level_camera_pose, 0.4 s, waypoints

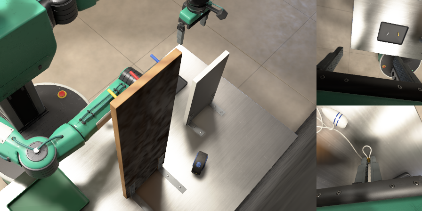R -11 1211 643, 13 99 3, -24 0 97, 7. L 161 994 841, 0 100 0, -69 0 -72, 110. Camera 1226, 4 88 48, 100 -4 0
R497803411513599503476500597007 L540749460500600500431500428110

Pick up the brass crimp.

R494773409514598488444518581000
